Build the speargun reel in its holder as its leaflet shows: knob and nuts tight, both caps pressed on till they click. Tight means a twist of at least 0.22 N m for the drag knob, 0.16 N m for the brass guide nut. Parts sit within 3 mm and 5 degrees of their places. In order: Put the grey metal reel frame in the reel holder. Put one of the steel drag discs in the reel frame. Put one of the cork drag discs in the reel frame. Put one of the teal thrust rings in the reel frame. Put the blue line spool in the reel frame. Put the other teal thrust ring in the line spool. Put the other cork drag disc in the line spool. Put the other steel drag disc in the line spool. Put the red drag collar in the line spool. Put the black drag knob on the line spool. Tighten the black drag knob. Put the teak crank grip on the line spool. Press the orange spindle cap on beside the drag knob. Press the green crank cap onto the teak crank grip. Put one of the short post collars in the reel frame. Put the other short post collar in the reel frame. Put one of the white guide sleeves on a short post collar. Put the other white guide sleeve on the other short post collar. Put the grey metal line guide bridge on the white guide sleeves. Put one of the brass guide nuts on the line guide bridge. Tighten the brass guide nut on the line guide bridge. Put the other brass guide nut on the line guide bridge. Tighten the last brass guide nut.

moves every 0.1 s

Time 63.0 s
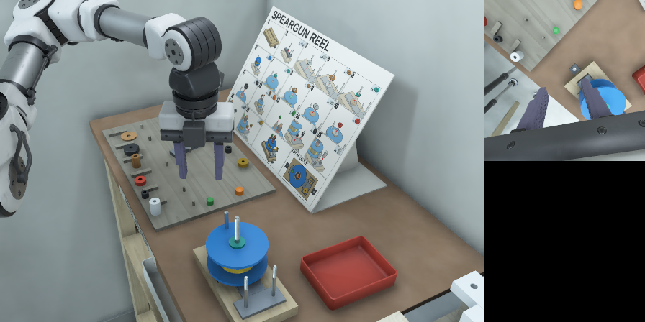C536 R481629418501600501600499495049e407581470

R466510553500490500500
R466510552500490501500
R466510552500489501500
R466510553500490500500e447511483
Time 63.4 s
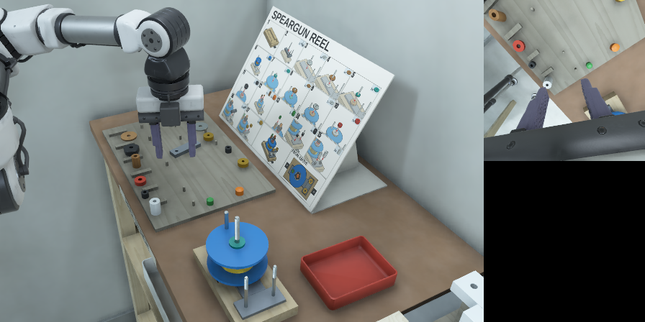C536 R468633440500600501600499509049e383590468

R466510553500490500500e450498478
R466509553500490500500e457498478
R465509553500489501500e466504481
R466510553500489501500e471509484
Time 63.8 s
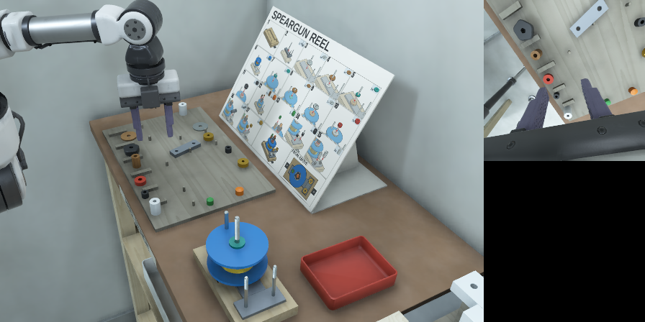C536 R456636459501600500598499521049e364591460

R466510553501490500500
R466510552501490500500
R466510552500490500500
R468513550500490501500
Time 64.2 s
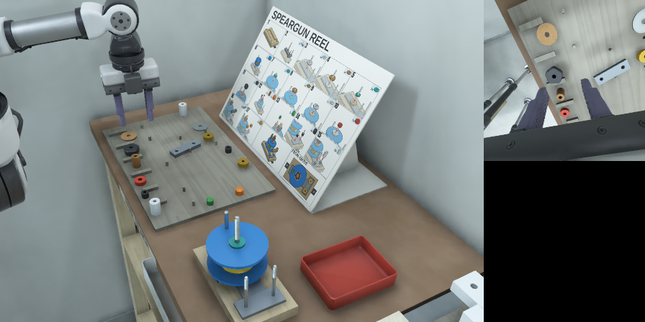C536 R443640480500600500594500535049e356595455

R471515546500491501500
R481519530501494500500
R491521515
R498515505
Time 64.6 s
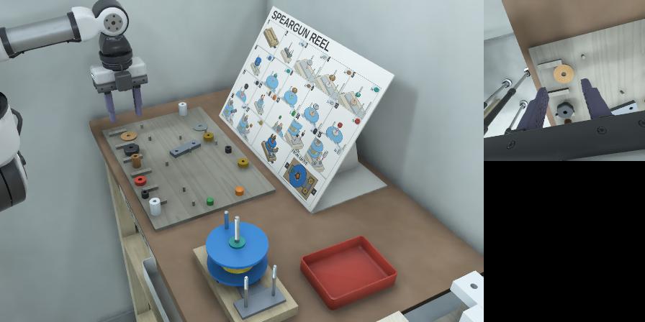C536 R433648497501600500589500545049e353599453

R500506501
hold
hold
hold
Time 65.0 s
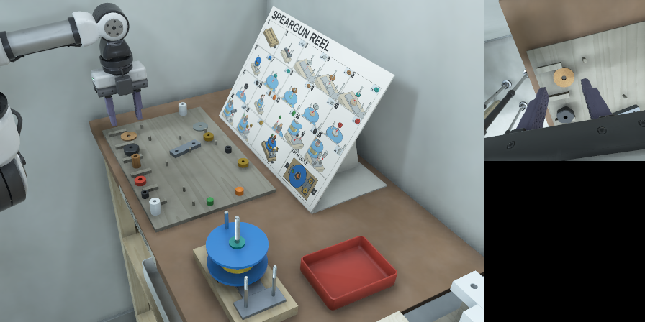C536 R433650497500600500589500545049e353600453

R500514500
R500527499
R500530499
R500523500
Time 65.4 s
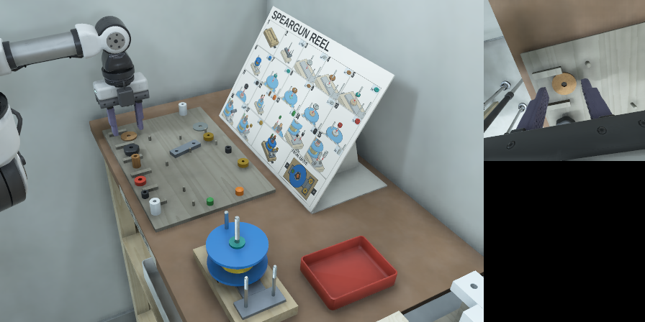C536 R433658497500600500589500545049e353604453

R500512500501500500500
hold
hold
R500501500500500500497
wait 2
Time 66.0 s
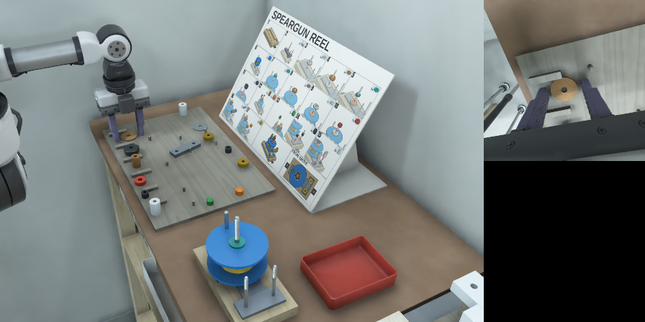C536 R433661497500600501589499545049e353605453

hold
hold
R501501500500500500497
hold
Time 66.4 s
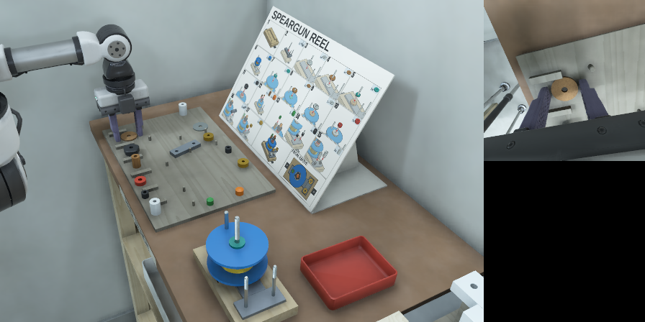C536 R433661497500600501589500545044e353605453

R501501500500500500497
hold
R500501500500500500497
hold
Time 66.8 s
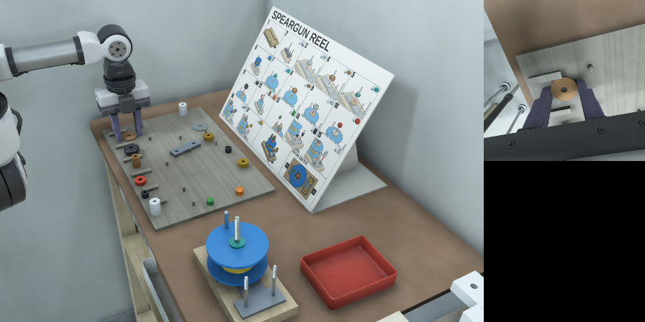C536 R433661497500600501589500545038e353605453

R500500500500500500497
hold
R500501500500500500497
hold
hold
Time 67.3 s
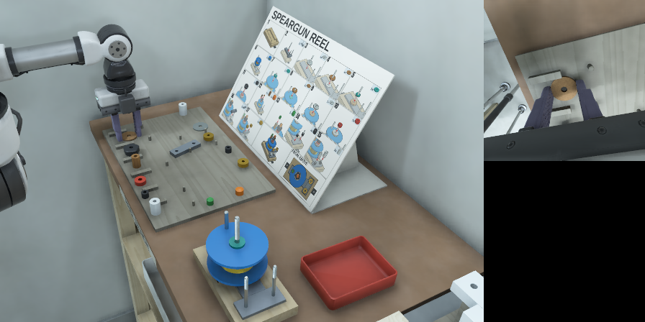C536 R433661497500600501589500545035e353605453

hold
hold
R500486500500500500490
R502472497500500500490
R512465483500500500490
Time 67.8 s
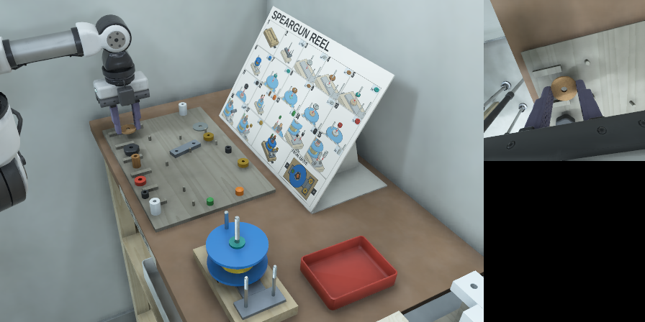C536 R433654496500600501589500545035e353602453

R522470466
R531477453500500500500
R535482448e512492509
R537484445
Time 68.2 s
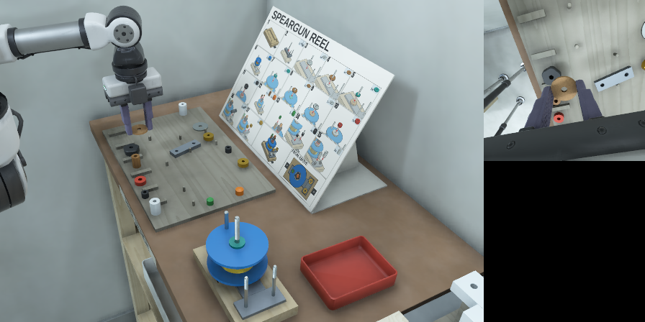C536 R445645476500600501589499545035e357596455

R536484444
R536484444
R536485444
R537485445499500499500
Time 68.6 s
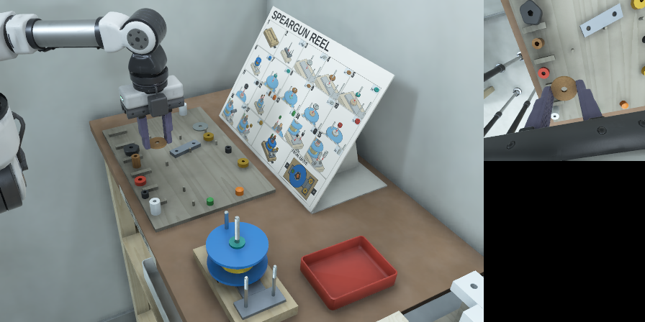C536 R459639454500600501589500545035e368590461

R537484445
R537484445
R537484444
R538484444
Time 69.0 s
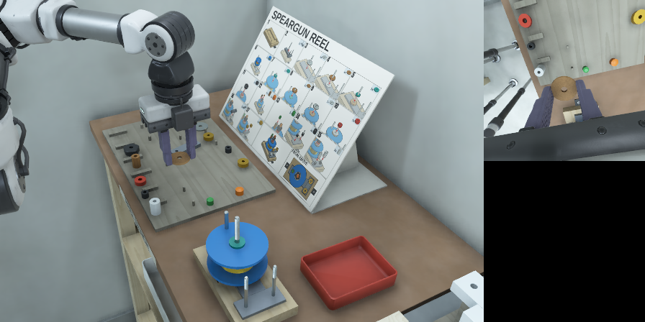C536 R473632431500600501589499545035e387581467

R538484444
R537484445e567480501
R537484445e572491499
R536485446e570491493
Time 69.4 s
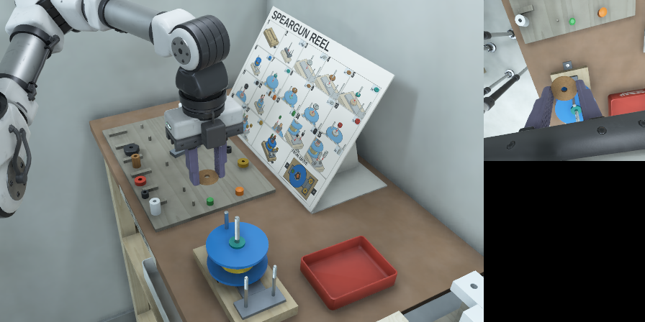C536 R487626408501600501589499545035e415573467

R533488451e565495489
R524497464e550506492
R514506478e532512497
R506508491
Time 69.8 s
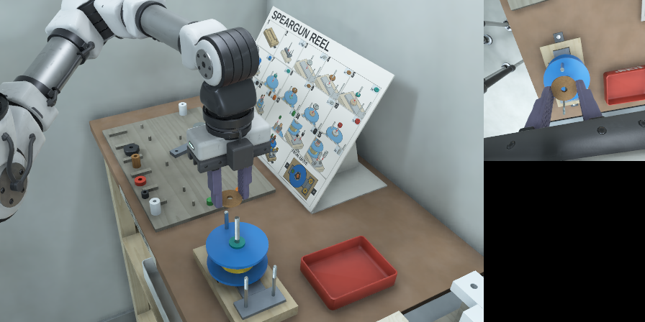C536 R496625395501600501589499545035e436574463

hold
R500501500500501500500
hold
hold
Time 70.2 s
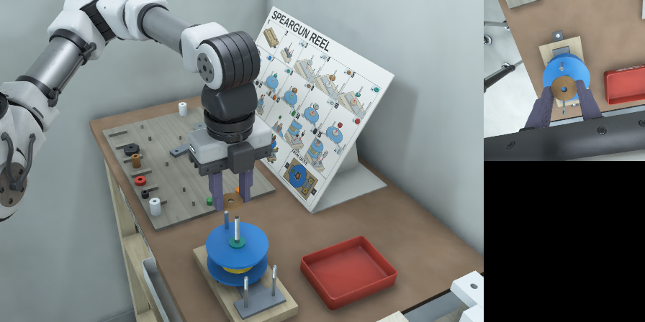C536 R496626395501600501590499544035e437575463

R503502494
R506505488
R507508487
R505509491499500500500
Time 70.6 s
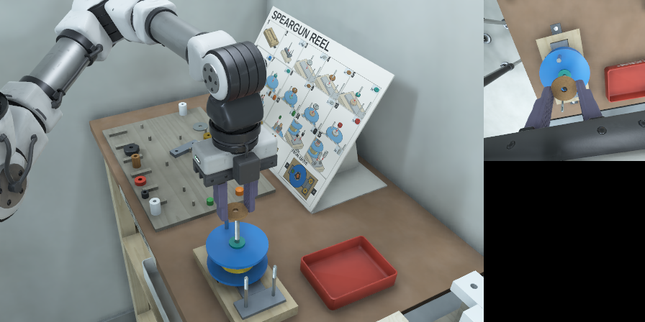C536 R498628391500600501590499544035e441574462

R502509495
R501508498
hold
R500501500
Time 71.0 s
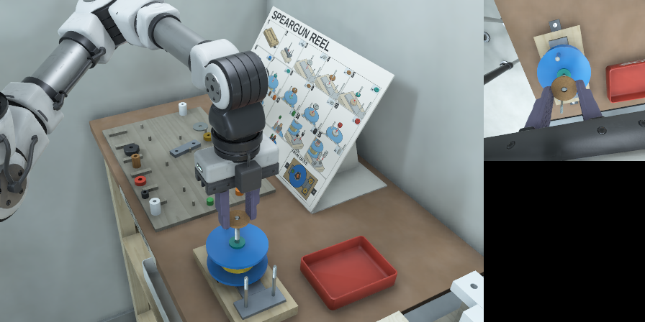C536 R498631390501600500590500544035e442576462

hold
hold
R500509500
R500518500
R500525500
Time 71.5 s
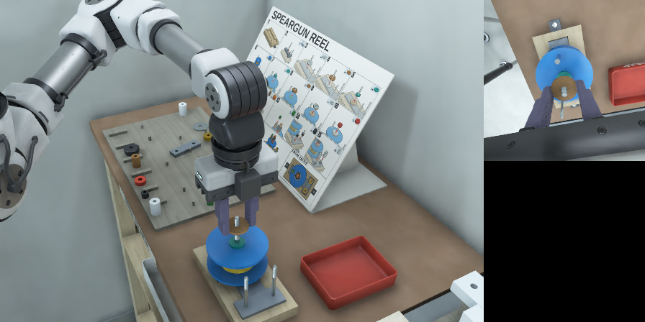C536 R498634390500600500590500544035e442577462

R500524500
R500519500
R500512500500500500514
R500505500500500500510
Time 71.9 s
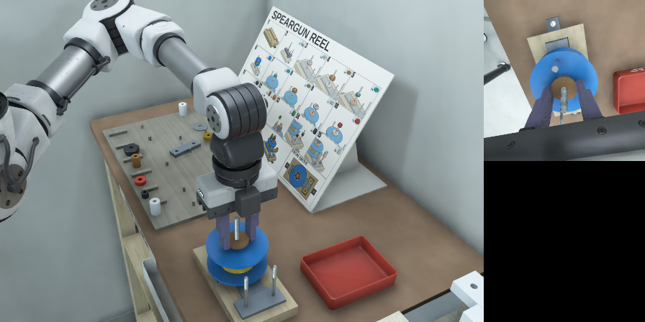C536 R498642390501600500590500544035e443580463

hold
R500500500
hold
hold
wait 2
